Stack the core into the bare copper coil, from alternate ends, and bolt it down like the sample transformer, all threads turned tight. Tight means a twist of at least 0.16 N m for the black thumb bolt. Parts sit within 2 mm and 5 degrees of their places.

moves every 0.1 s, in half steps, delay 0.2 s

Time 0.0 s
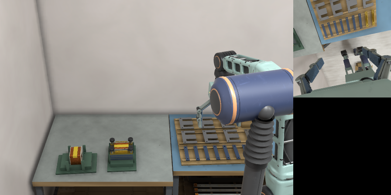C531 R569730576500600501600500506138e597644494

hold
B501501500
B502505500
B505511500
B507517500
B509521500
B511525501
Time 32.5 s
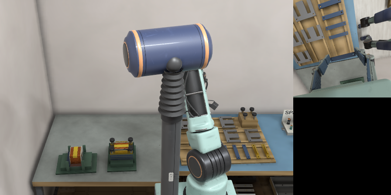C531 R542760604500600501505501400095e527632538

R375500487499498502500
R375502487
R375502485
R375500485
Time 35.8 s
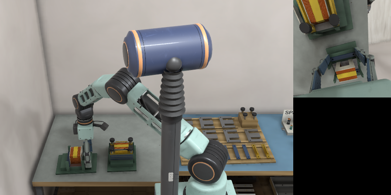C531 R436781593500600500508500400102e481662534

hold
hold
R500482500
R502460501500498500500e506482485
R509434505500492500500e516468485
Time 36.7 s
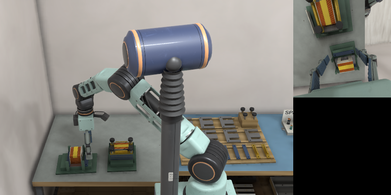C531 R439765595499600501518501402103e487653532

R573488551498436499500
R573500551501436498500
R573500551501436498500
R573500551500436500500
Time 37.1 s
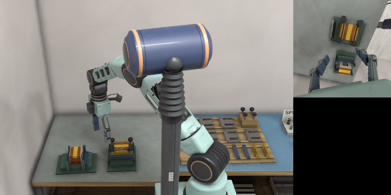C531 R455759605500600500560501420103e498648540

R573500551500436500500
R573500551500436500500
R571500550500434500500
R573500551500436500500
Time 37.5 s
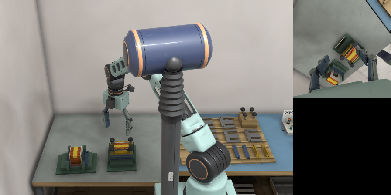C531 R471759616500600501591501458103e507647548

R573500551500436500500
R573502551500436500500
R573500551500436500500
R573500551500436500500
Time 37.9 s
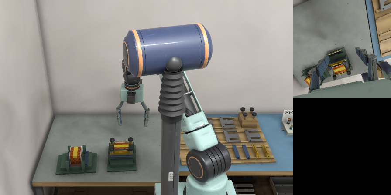C531 R487759627499600500600501507103e517648557

R571500550500436500500
R571502550500436500500
R573500551500434500500
R573500551500436500500
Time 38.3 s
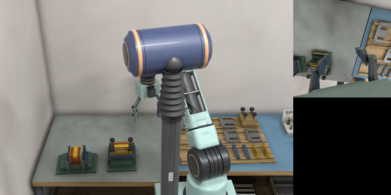C531 R503759638500600499585501553103e528651564

R573500551502436501500
R573500551502434501500
R571502550502436501500
R571516550502436501500
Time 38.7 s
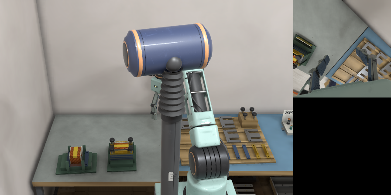C531 R520759650500600500549501587103e539657572

R567532549503440499500
R551556536501456498500
R532574523500470500500
R513566511502486501500
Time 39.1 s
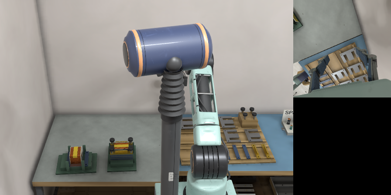C531 R535764660500600500505500600103e547667579

R506544502503496499500
R501520498
R500506500
hold
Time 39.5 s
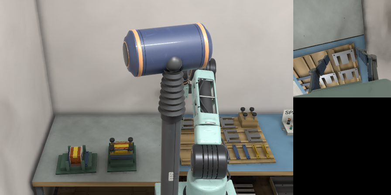C531 R538776662500600500495500600103e548673582

hold
R502514501
R503528503
R503534503
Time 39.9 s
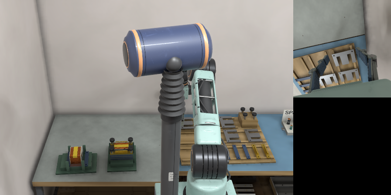C531 R538776662500600500495500600103e548673582

R502528501
R500516500
R500506500
hold
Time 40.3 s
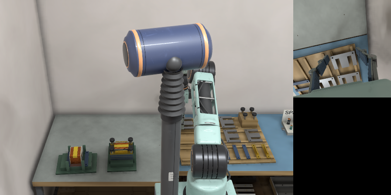C531 R539783663500600500495500600103e548676584

R501502498500500500484
hold
R500500500
hold
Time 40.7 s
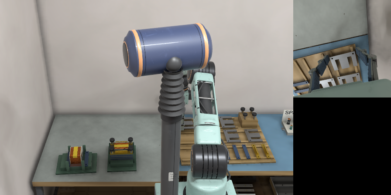C531 R539783663500600500495500600100e548676584

hold
hold
hold
hold
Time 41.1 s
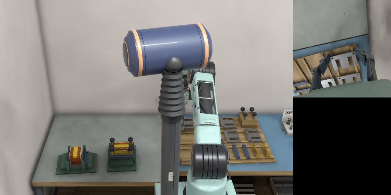C531 R539783663500600500495500600096e548676584

R500480500
R498456499
R493426495500506500500
R483406487500516500500
R463410473498534499500
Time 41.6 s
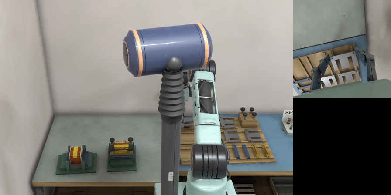C531 R538775662500600500497500600096e548671581

R445428458498554499500e457440461
R433458450498564499500
R432482447498566499500
R432498447498566499500
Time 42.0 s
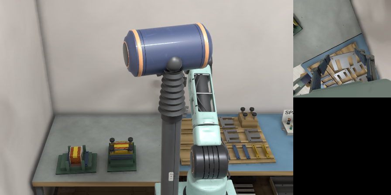C531 R527759654500600500533500594096e541658573

R430500446498568499500
R430498446500568500500
R432498449500566500500
R432498447498566499500
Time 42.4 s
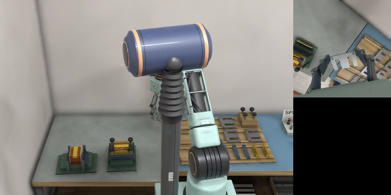C531 R512759642500600500575500566096e531651565

R430500446498568499500
R430498448498568499500
R432498449498566499500
R432498447498566499500
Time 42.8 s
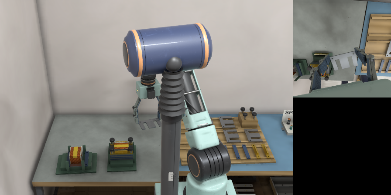C531 R496759631500600500598500520096e521647558

R432500447500568500500
R430500446500568500500
R430498448500566500500
R430498448498568499500
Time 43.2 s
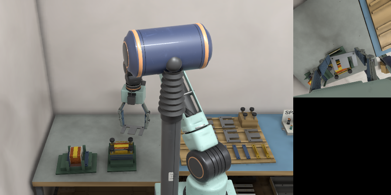C531 R481759619500600500595500469096e511645550

R432498447498568499500
R432500447500568500500
R430500446500566500500
R430500448500566500500
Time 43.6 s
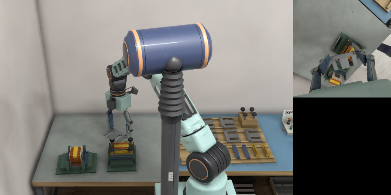C531 R465759608500600500567500426096e502645541

R433504450500566500500
R438518454500560500500
R448534461500550500500
R469540475499532502500
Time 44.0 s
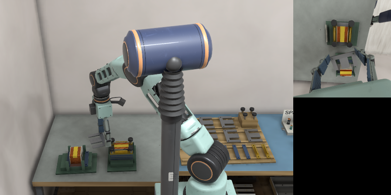C531 R450761597500600500524500403096e493648533

R487536489501516503500
R499522497
hold
hold
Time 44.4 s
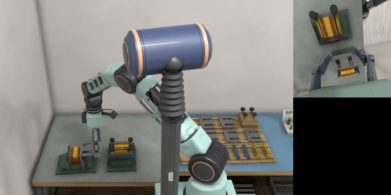C531 R446768593500600501509501400096e488652532

hold
R496512499
R494528498
R496538500
R497538501
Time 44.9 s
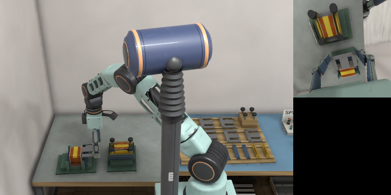C531 R446770593499600501509501400096e487653532

R498534499
R494530498
R488516498
R481504499
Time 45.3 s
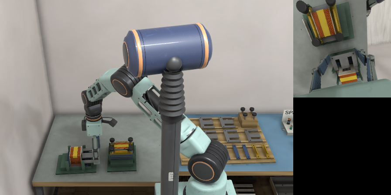C531 R445779593500600501509501400096e485657534

R473498498
R467500496
R472500496
R479500499
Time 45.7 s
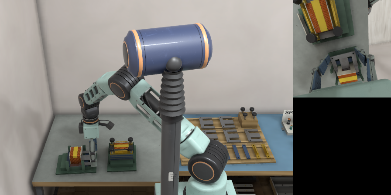C531 R440780593500600501509501400096e482660534

R489500500
R496500499500500500510
R500500500500500500506
hold
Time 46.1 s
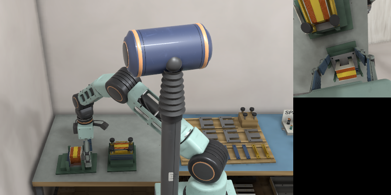C531 R436780593500600501509501400096e481662534

R500502500
hold
hold
hold
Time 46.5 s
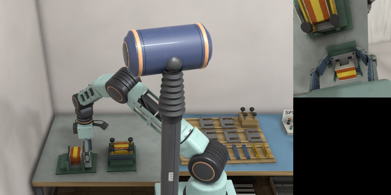C531 R436780593500600501509501400102e481662534

R500480500
R504458501
R515434501
R533418504
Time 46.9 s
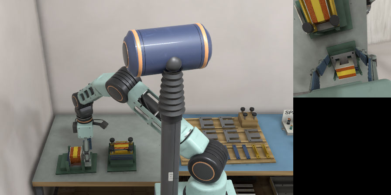C531 R436776593499600501509501400102e482659533

R566424507e546444481
R596442510
R615468513498502499500
R622488516
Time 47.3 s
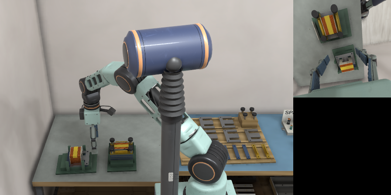C531 R450760594499600501509501400102e492647529

R627500515
R629500514
R627500515499502497500
R625500515
